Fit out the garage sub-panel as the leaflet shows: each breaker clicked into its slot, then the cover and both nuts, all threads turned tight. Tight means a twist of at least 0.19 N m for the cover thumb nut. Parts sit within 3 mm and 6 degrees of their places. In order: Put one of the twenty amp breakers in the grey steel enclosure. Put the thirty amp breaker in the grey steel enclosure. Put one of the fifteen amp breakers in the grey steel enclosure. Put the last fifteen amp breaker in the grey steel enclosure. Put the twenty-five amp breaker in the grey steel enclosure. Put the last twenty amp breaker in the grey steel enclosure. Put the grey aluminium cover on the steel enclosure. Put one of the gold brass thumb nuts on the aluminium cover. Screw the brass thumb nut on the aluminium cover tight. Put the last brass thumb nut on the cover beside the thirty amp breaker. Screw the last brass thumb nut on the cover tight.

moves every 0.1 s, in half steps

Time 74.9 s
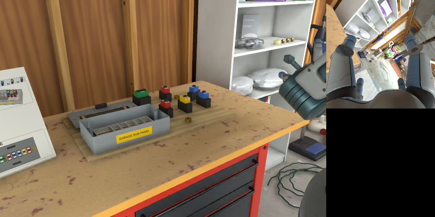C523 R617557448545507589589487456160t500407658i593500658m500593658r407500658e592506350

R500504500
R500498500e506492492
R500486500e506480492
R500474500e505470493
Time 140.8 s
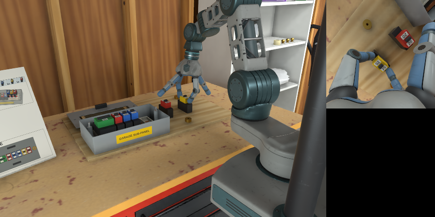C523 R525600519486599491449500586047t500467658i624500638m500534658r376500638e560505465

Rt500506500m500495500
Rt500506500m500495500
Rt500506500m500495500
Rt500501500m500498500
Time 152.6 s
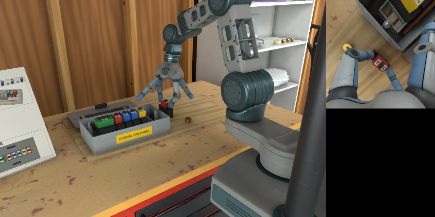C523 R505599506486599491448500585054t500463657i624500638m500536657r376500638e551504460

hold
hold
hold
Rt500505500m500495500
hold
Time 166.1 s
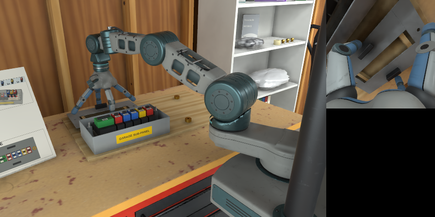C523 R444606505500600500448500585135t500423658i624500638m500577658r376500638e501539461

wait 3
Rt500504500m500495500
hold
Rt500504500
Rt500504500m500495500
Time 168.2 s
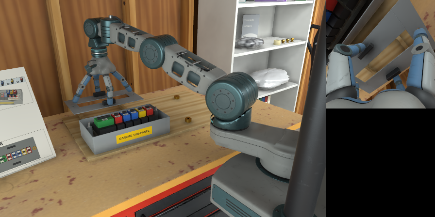C523 R444590505500600500448500585114t500434657i610500649m500567658r390500648e500542463

R508476495500500500500i493500504r507500504
Ri493500504r507500504
Ri493500504r508500504
Ri493500504r507500504
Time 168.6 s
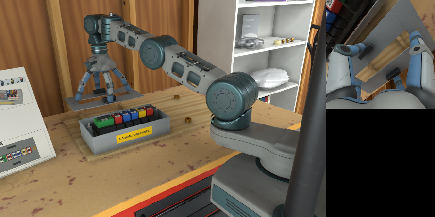C523 R444589505500600500448500585114t500434657i602500654m500567658r398500653e500543463

hold
hold
hold
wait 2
R504502498
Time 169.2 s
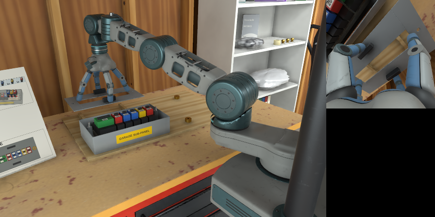C523 R444589505500600500448500585114t500434657i598500656m500567658r402500655e500543463

hold
hold
hold
Rt500516500i506500497r492500496
Ri509500495r491500495
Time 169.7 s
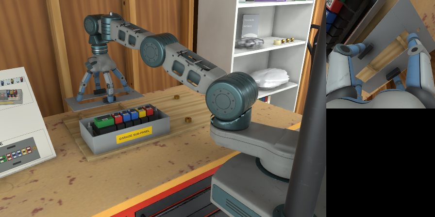C523 R444590505500600500448500585114t500434658i599500655m500567658r400500655e501541463

Ri509500495r491500495
Ri509500495r491500494
Ri508500495r491500494
Rr491500494
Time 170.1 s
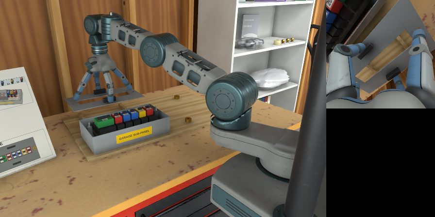C523 R444590505500600500448500585114t500434658i611500649m500567658r389500648e501541463

Rr492500494
Ri503500498r494500495
hold
hold
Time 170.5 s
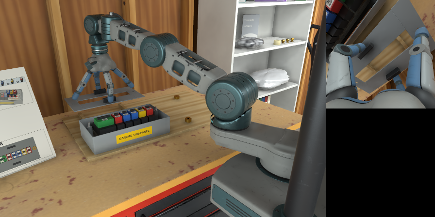C523 R444590505500600500448500585114t500434658i614500647m500567658r381500642e501541463

R507496492
R514490480e525436482
R526482460
R539480442
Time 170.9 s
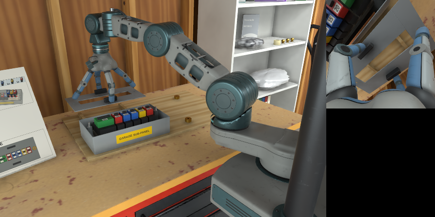C523 R447588501500600500448500585114t500434658i615500646m500567658r380500641e505529459

R548486424
R553494415
R557498413
R558500411
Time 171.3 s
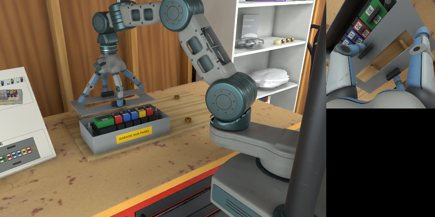C523 R456586487499600501448499585114t500434658i615500646m500567658r380500641e518511445

R554500414
R549500422
R537500443
R526502464
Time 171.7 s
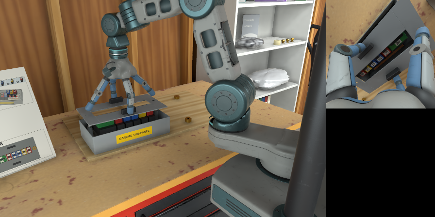C523 R468586468499600501448499585114t500434658i615500646m500567658r380500641e529503434

R512502484
hold
hold
R500500500
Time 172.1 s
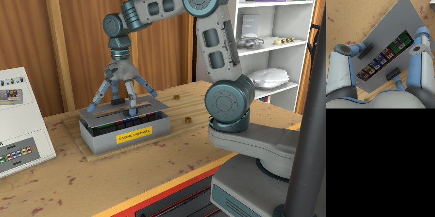C523 R469586466500600500448500585114t500434658i615500646m500567658r380500641e530503433

hold
hold
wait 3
R499498502
hold
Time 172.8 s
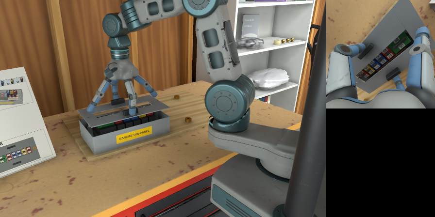C523 R469586466500600500448500585114t500434658i615500646m500567658r380500641e530503433

hold
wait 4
R501506498
R501510498
R501516498
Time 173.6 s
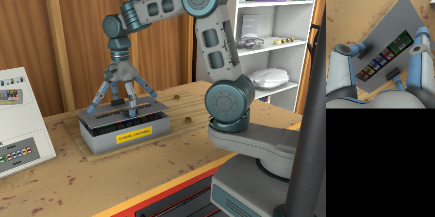C523 R469587466500600500448500585114t500434658i615500646m500567658r380500641e530503433

R502520501
R502522501
R500522500
R501522498
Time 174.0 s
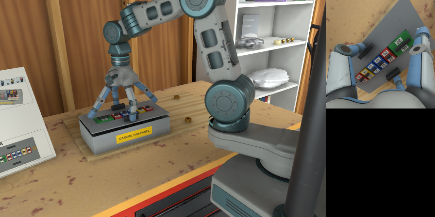C523 R469592466500600500448500585114t500434658i615500646m500567658r380500641e529503434

R501520498
R500516500
R500510500
R500506500
hold
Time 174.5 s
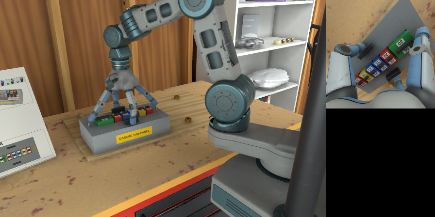C523 R469594466500600500448500585114t500434658i615500646m500567658r380500641e528504434

hold
Rt500508500i502500499m500486500r497500497
Rt500501500i499500500m500501500r501500500
R500504500t500498500i499500500m500502500r501500500
R500500500t500496500i499500500m500504500r501500501
R500492500t500490500i502500499m500509500r499500500
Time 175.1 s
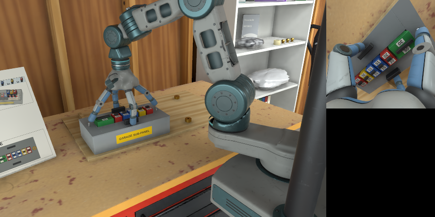C523 R469594466500600500448500585119t500431658i614500646m500570658r380500641e528504434

R502480501t500489500i504500497m500509500r499500500
R502464501t500494500i507500495m500506500r498500499
R500454500i507500494m500502500r497500498
R501462498
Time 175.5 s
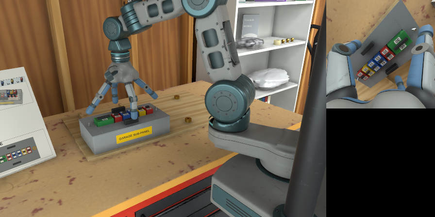C523 R469587466500600500448500585136t500422658i620500641m500578658r378500640e530503433

R500476500
R500488500i502500498r499500499
hold
hold
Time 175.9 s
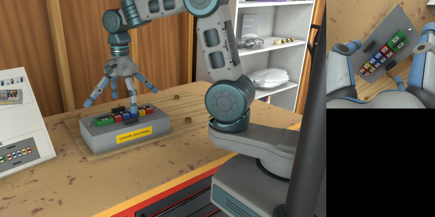C523 R469583466500600500448500585136t500423658i624500638m500578658r376500638e531502432

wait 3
Rt500498500i496500503m500502500r504500503
Rt500492501i486500511m500508501r514500511
Rt500487500i477500516m500513500r523500516
Rt500487499i474500515m500513499r526500515
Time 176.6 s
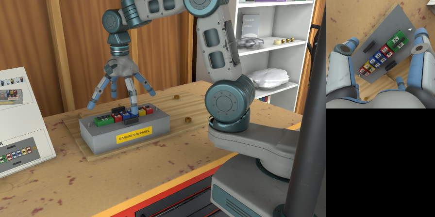C523 R469583466500600500448500585156t500412658i608500650m500587658r392500650e531502432

Rt500492499i481500510m500509499r519500510
hold
hold
hold
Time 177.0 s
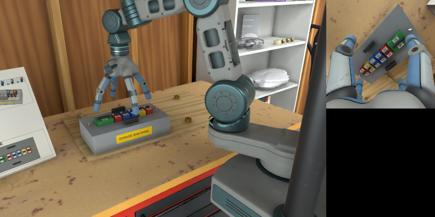C523 R469583466500600500448500585160t500406657i594500657m500594657r406500657e531502432

R513502505500498500500t500506500i493500500m500493500r507500500
R528504512500496500500t500512500i487500500m500488500r513500500
R554504523500492500500t500512500i488500500m500488500r512500500
R577502532500490500500t500511500i488500500m500489500r512500500
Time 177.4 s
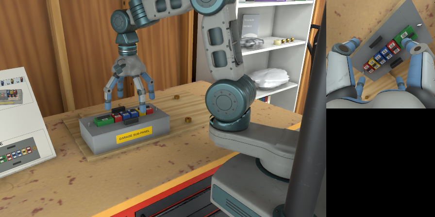C523 R477584470500600500444500583144t500419658i582500658m500582658r418500658e535501433

R592502537500488500500t500512500i488500500m500489500r512500500
R597502540500488500500t500512500i488500500m500489500r512500500
R599504541498488499500t500511500i488500500m500489500r512500500
R599504541499488497500t500511500i488500500m500489500r512500500
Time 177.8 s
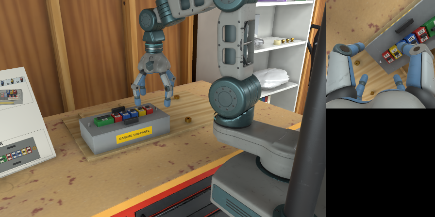C523 R498584478499600500437499578117t500433658i568500658m500569658r432500658e549500433

R601504542499488497500t500512500i488500500m500489500r512500500
R599504541501488498500t500511500i488500500m500489500r512500500
R596506539500488500500t500512500i488500500m500489500r512500500
R586510535498488499500t500512500i488500500m500488500r512500500
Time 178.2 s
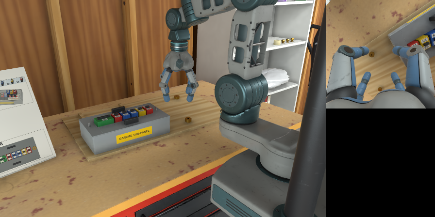C523 R519584487499600500430499571090t500448658i554500658m500557658r446500658e560499432

R563526526499492497500t500512500i488500500m500488500r512500500
R541540517501496498500t500512500i488500500m500488500r512500500
R519542507t500513500i488500500m500488500r513500500
R506534501t500513500i487500500m500487500r513500500
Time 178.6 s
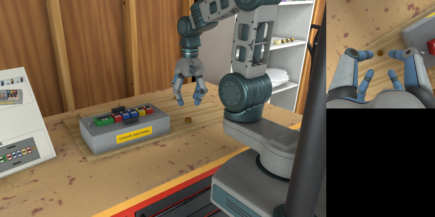C523 R526592490499600500428500569060t500464658i540500658m500542658r461500658e563499434

R500520500t500506500i488500500m500487500r512500500
Rt500505500i494500500m500493500r506500500
Ri495500500m500494500r504500500
Rt500504499i496500499m500496499r504500499
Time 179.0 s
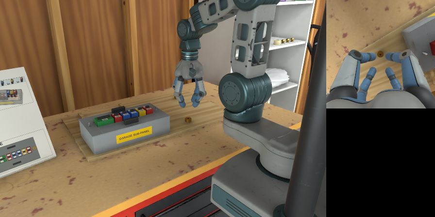C523 R526593490500600500428500569043t500470658i531500658m500532658r469500658e563499435

Rt500501500i498500500m500497500r502500500
hold
Rt500499500m500499500
hold
R500504500
R500514500
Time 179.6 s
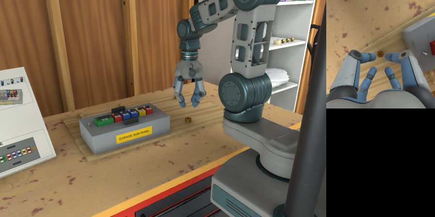C523 R526593490500600500428500569040t500470657i529500658m500530658r471500658e562499435

R501526498
R501544498
R500558500
R500566500500498500500
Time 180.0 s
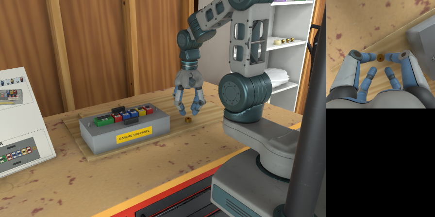C523 R526603490500600500428500569040t500470657i529500658m500530658r471500658e560499439

R502564501
R502550501
R500532500
R501516498
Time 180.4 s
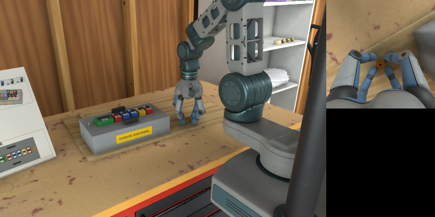C523 R526611490500600500427500569040t500471657i529500657m500530657r471500657e556500445

R501514498r499500500
hold
Ri501500500
R501512498t500504500i496500500m500495500r504500500
R501504498
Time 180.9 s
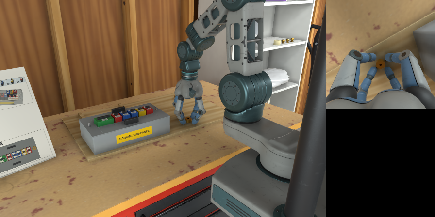C523 R526611490500600500427500569037t500472657i528500657m500528657r472500657e557500445

R501496498r504500500
Rt500504500i495500500m500495500r504500500
R500496500t500504500i495500500m500495500r504500500
Rt500504500i495500500m500495500r504500500
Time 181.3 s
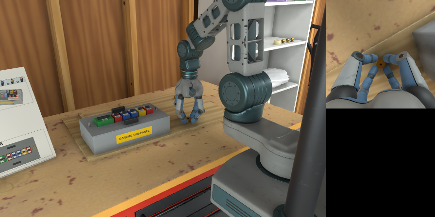C523 R526610490500600500427500569026t500477657i522500657m500522657r477500657e557500444

Rt500504500i495500500m500495500r504500500
Rt500504500i495500500m500495500r504500500
R500500500t500504500i495500500m500499500r505500500
R500486500t500502499i496500498m500495498r504500498
